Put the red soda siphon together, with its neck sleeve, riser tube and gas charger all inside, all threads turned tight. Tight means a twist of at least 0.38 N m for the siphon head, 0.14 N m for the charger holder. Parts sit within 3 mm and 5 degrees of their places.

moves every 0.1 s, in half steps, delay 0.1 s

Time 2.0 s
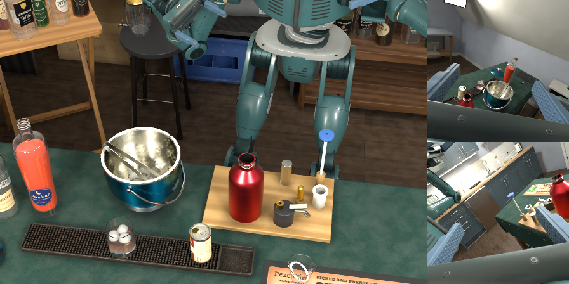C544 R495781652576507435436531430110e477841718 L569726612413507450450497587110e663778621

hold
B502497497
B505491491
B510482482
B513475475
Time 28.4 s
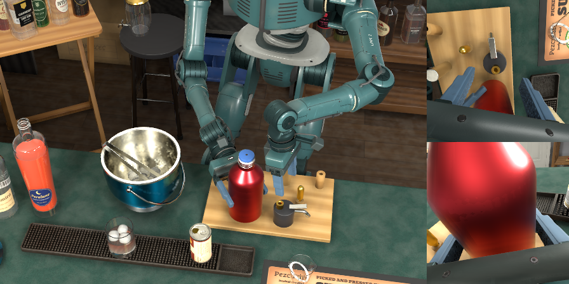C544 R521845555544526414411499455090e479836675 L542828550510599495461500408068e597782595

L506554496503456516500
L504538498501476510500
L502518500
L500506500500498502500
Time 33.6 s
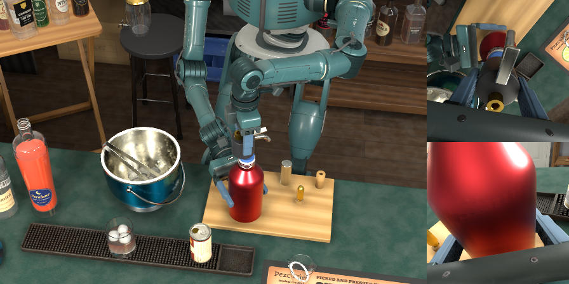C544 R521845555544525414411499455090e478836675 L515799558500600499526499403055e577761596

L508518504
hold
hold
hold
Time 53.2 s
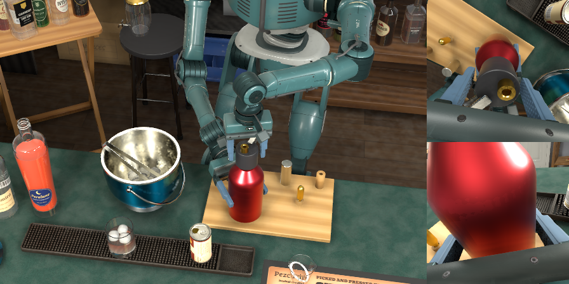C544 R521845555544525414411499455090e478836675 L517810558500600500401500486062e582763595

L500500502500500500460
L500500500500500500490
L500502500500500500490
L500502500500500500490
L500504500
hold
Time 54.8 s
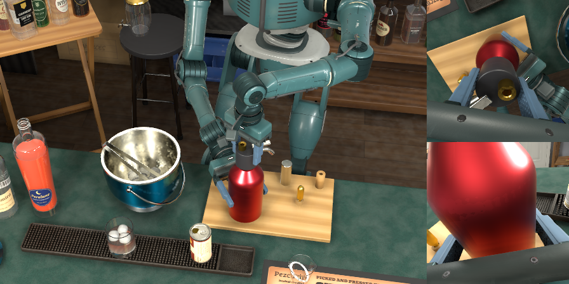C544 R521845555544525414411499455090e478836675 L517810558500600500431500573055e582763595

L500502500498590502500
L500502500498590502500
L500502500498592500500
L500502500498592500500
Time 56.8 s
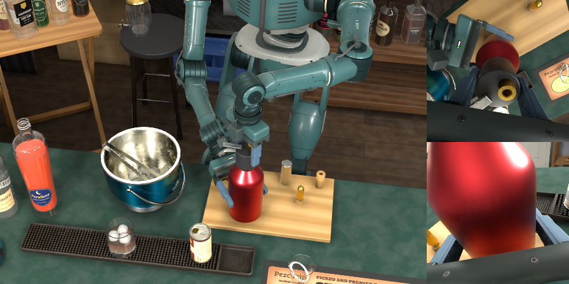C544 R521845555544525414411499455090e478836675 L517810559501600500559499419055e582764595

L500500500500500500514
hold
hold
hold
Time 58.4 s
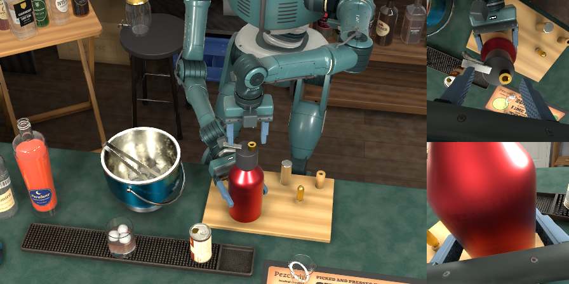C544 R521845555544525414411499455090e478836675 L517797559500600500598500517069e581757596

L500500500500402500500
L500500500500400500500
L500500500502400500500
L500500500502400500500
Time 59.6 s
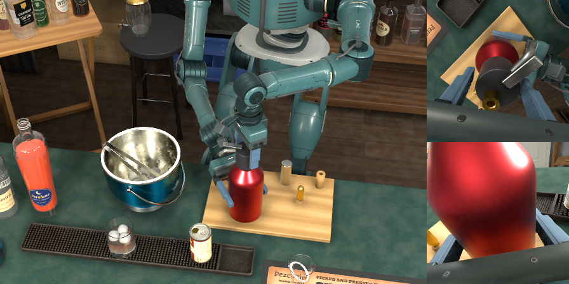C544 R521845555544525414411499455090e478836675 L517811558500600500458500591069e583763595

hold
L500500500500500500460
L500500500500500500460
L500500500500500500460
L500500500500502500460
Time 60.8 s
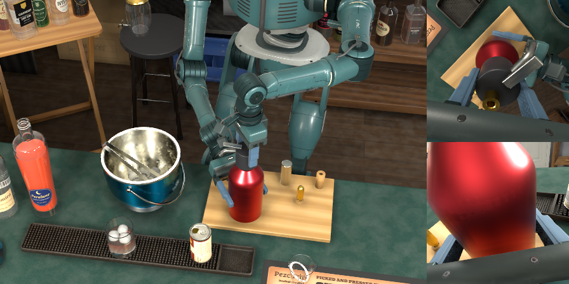C544 R521845555544525414411499455090e478836675 L517811558500600500458500591055e583763595

L500504500500542500500
L500504500498578500500
L500502500498592500500
L500504500498592500500
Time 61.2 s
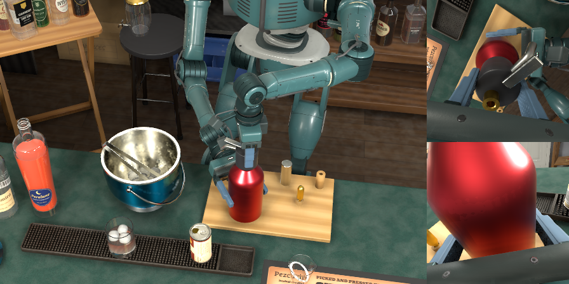C544 R521845555544525414411499455090e478836675 L517811559500600501505499600055e582763595

L500504500498594500500
L500502500498594500500
L500502500498594500500
L500502500498592502500
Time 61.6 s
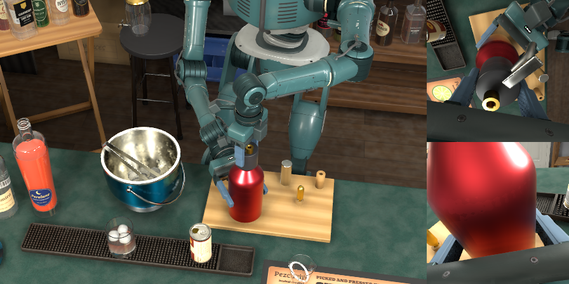C544 R521845555544525414411499455090e478836675 L517811559501600501562499579055e582763595

L500502500498594502500
L498504500498594502500
L498502500498592502500
L498502500498592502500
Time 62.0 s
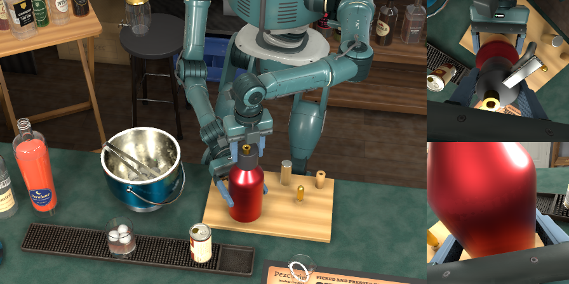C544 R521845555543525414411499455090e478836675 L517811559501600500598499519055e582763595

L498502500500578502500
L498502500500554502500
L498502500500538504500
L500502500500534504500
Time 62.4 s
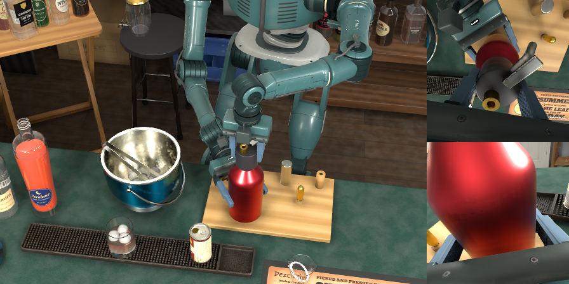C544 R521845555543525414411499455090e478836675 L517811559502600500594499465055e582763595

L498502500500532504500
L498502500500534504500
L498502500500534504500
L498502500500534504500
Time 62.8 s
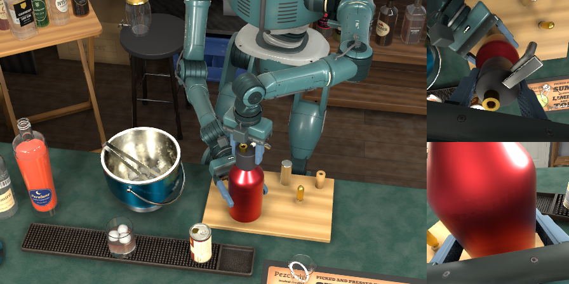C544 R521845555543526413411499455090e479836675 L517811559501600500584499446055e582763595

L498502500500528504500
hold
hold
hold
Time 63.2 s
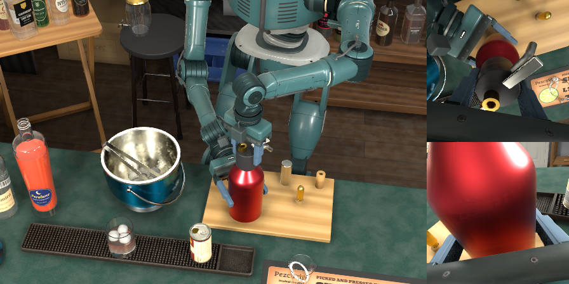C544 R521845555542526413410499456090e479836675 L517811559501600499577499436055e582764595

L500500500500500500513
hold
hold
hold
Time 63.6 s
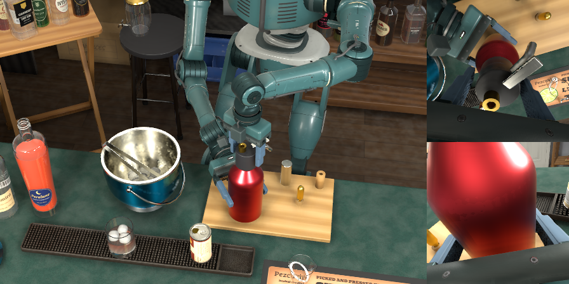C544 R521845555543525414411499455090e478836675 L517811559502600499577498436068e582763595

L500490500500502502500
L498472500502504502500
L502448500502496500500
L508428502504482498500
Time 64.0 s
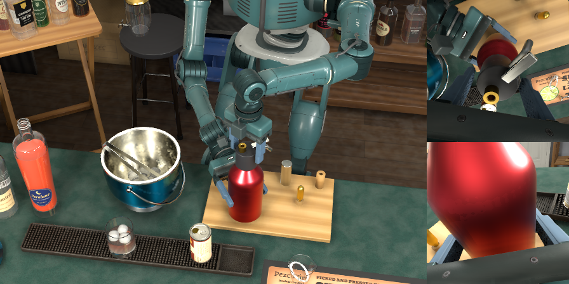C544 R521845555543525414411499455090e478836675 L517807559500600500576500435068e582762595

L528430507510458495500
L559452517518430493500
L579478520522414493500e566480497
L579492522524412495500
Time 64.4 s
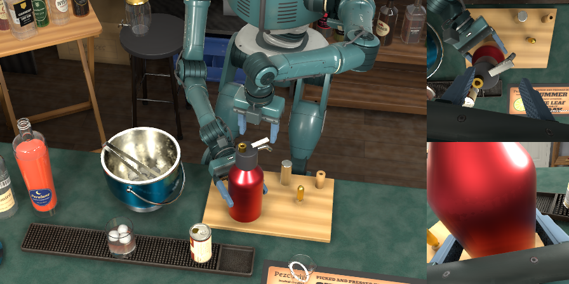C544 R521845555544526414411499455090e478836675 L526794561502600510595501469068e585756595

L573498522524410499500
L567504521524410503500
L563512517524410507500
L557520515522410509500
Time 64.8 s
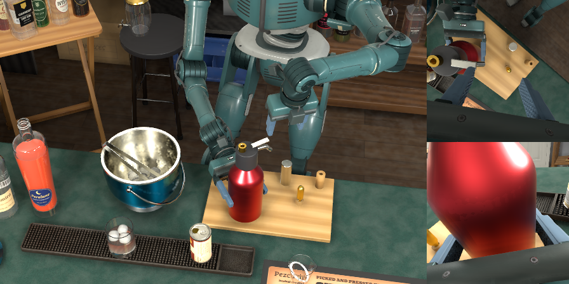C544 R521845555544526414411499455090e478836675 L541794566489596524593501537068e604757595

L547530512521410513500
L536542508517410517500
L528552503513410519500
L518558497511410521500
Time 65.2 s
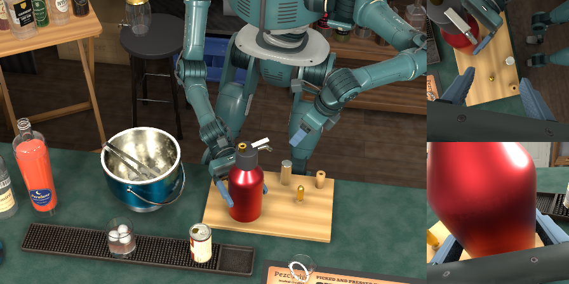C544 R521845555544526414411499455090e478836675 L551802568462590520548501588068e627764602

L508564494507412522500
L503570490501410522500
L501568488497416522500
L499562488497426518500
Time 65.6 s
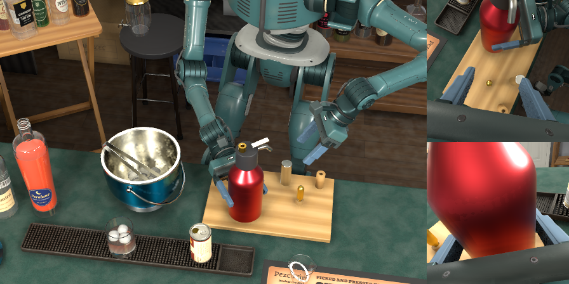C544 R521845555543525414411499455090e478836675 L553817566444582489481501598068e645771614

L499560488495434516500
L501562490493438514500
L504564492493440512500
L504552492493454510500
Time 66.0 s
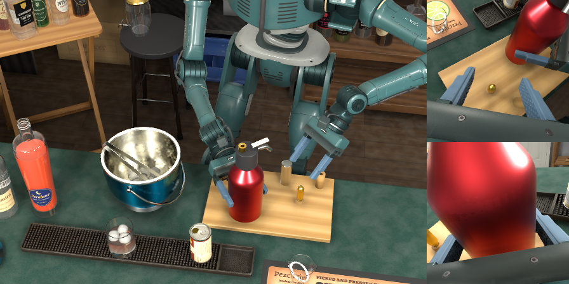C544 R521845555543526414411499455090e478836675 L553832563450573454433500574068e649778618

L502540494494472506500
L502524496496486502500
hold
hold
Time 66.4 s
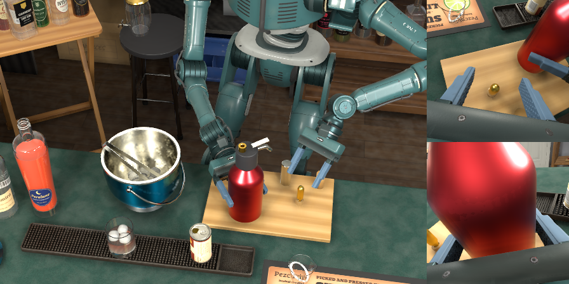C544 R521845555543525414411499455090e478836675 L553838563454570445423500564068e648781618

hold
hold
L498520500502500500466
L498540500
L498552502
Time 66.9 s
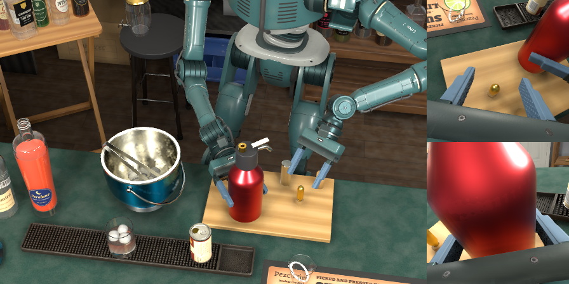C544 R521845555543525414411499455090e478836675 L553841563454570445423500564061e647783617

L498554502
L498546502
L500532500
L500518500
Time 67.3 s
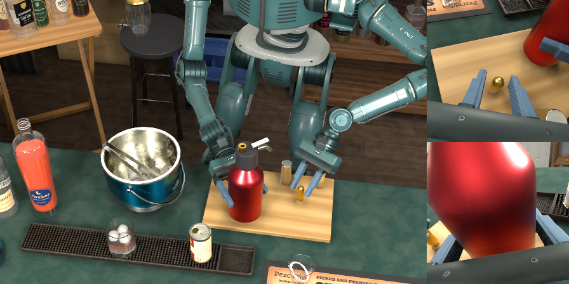C544 R521845555543526414411499455090e478836675 L553850563454570445423500564034e645787617

hold
hold
hold
L500498500500500500494
hold
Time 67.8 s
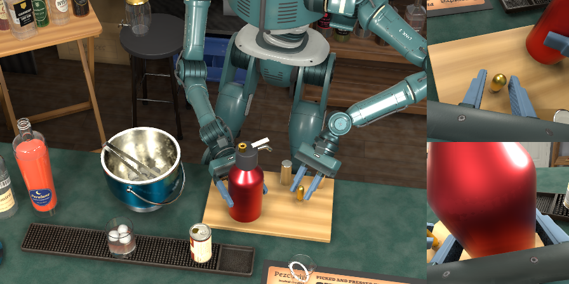C544 R521845555543525414411499455090e478836675 L553853563454570445423500564034e645789617

L500500500500500500494
hold
L500500500500500500494
hold
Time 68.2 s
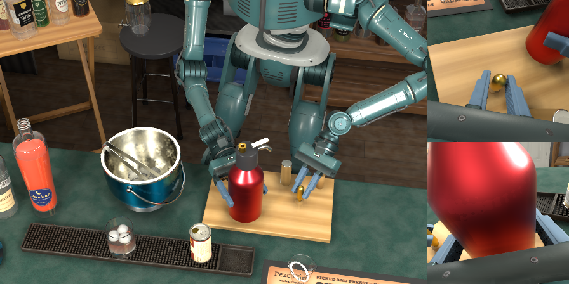C544 R521845555543525414411499455090e478836675 L553853563454570445423500564024e645788617

L500500500500500500494
hold
L500500500500500500494
hold
L500490500
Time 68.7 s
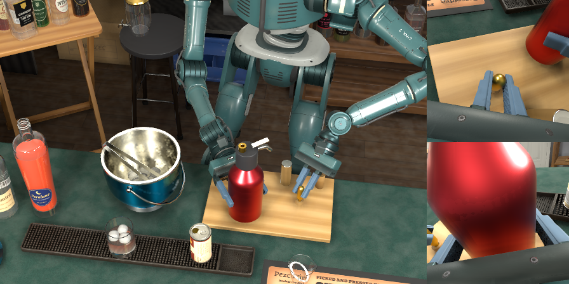C544 R521845555543525414411499455090e478836675 L553853563454570445423500564017e645788617

L500470500
L498444498
L496418498e506462496
L492404498
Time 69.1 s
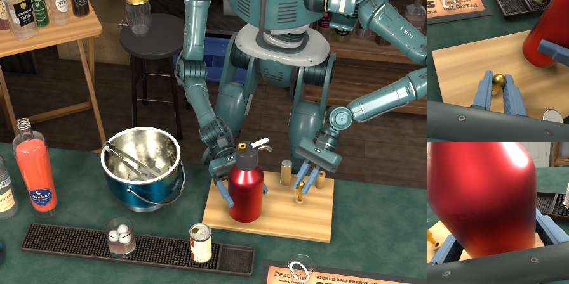C544 R521845555543525414411499455090e478836675 L552843563454570445423500564017e647783617

L486400497
L484400495
L482396495
L482396495
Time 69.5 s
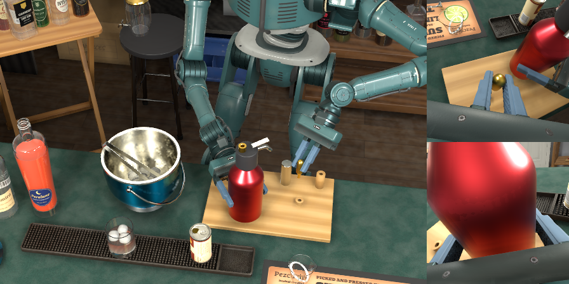C544 R521845555544525414411499455090e478836675 L550824562454570445423500564017e647778616

L482398495500502500500e485464483
L478400493
L474400491
L461406488
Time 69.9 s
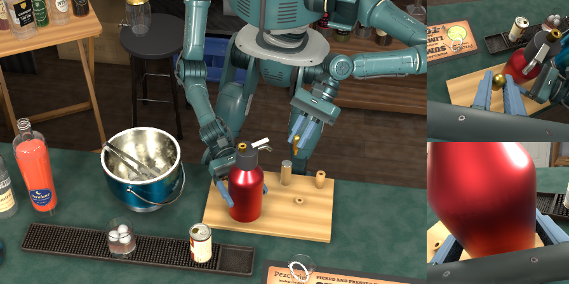C544 R521845555543525414411499455090e478836675 L546801561454570446424500565017e643771612

L445418485
L427440480498500500500
L411470475e416478456
L407498475
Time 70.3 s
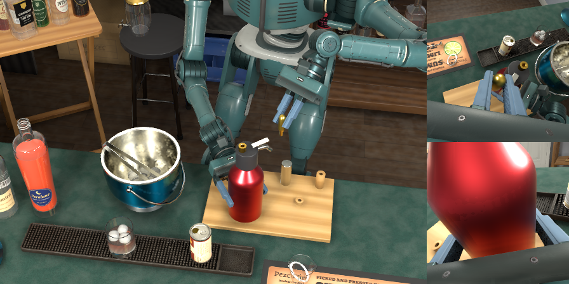C544 R521845555543525414411499455090e478836675 L534783558454570446424500565017e630765603

L415514476
L433522481
L455522486
L476516493
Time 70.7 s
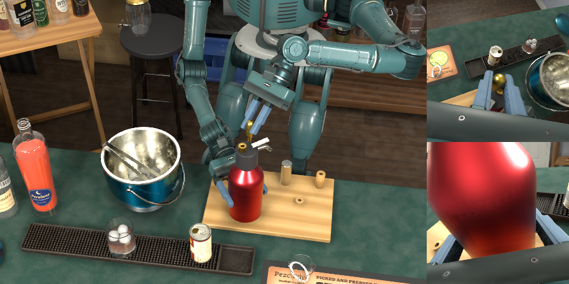C544 R521845555543525414411499455090e478836675 L515785553454570446424500565017e613764596

L492508498500502500500
hold
hold
hold
